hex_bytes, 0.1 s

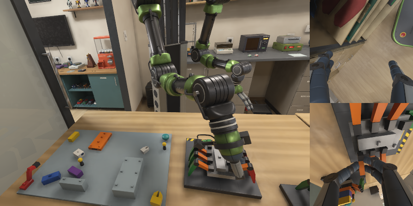R 204 378 283, 41 91 6, 20 -15 97, 5, tips 0 -11 144, 12 11 146, -12 11 146. L 474 514 803, 19 91 -38, -40 42 81, 126, tips 0 75 145, 12 -74 147, -12 -74 147. Base. Camera 1312, -4 48 87, 100 8 0

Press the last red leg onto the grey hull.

7FA804816800800800FFF800800800800800800800800800800800800800800800000800800800800800800800800800800800800
